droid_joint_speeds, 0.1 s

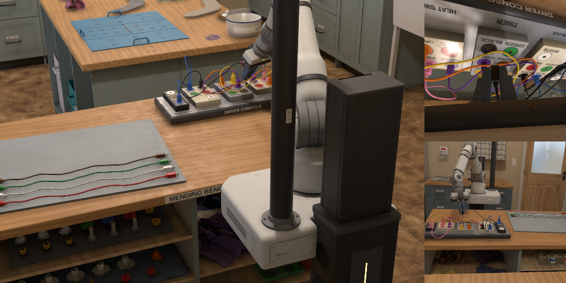R joints 16 46 83 44 30 -72, 776 -129 126, 53 21 -82, -36 93 1, 11. Torso joints 544. Base. Camera -1238 728 937, 85 -30 -44, -35 -94 -2

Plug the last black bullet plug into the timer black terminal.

[-0.01, 0.17, -0.09, 0.10, -0.06, -0.12, 1.00, 0.000, 0.000, 0.000, 0.00]
